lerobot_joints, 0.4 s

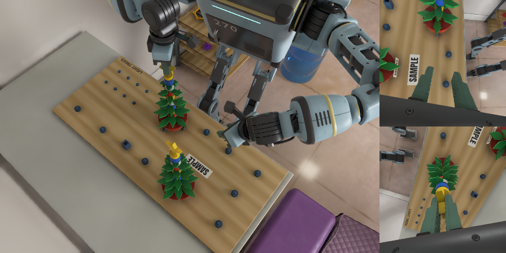R joints 141 27 -90 102 -66 96 -37, 443 -86 323, 0 0 -100, 92 40 0, 10. L joints 135 46 -113 101 134 -62 110, 479 141 204, -18 -54 -82, -94 34 -1, 32. Torso joints 409. Base. Camera 924 277 1007, -43 -26 -86, -51 86 -1
{"right_j1.pos": 140.6, "right_j2.pos": 26.9, "right_j3.pos": -90.2, "right_j4.pos": 102.1, "right_j5.pos": -66.3, "right_j6.pos": 95.7, "right_j7.pos": -37.0, "right_grip.pos": 9, "left_j1.pos": 134.7, "left_j2.pos": 45.8, "left_j3.pos": -112.6, "left_j4.pos": 100.7, "left_j5.pos": 133.9, "left_j6.pos": -62.4, "left_j7.pos": 109.9, "left_grip.pos": 29, "t1.pos": 409.1, "forward.pos": 0.0, "left.pos": 0.0, "turn_left.pos": 0.0}

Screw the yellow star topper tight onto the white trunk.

{"right_j1.pos": 140.7, "right_j2.pos": 26.9, "right_j3.pos": -91.3, "right_j4.pos": 102.4, "right_j5.pos": -66.5, "right_j6.pos": 94.6, "right_j7.pos": -29.7, "right_grip.pos": 0, "left_j1.pos": 134.6, "left_j2.pos": 45.8, "left_j3.pos": -112.6, "left_j4.pos": 100.5, "left_j5.pos": 134.0, "left_j6.pos": -62.5, "left_j7.pos": 109.8, "left_grip.pos": 29, "t1.pos": 409.1, "forward.pos": 0.0, "left.pos": 0.0, "turn_left.pos": 0.0}
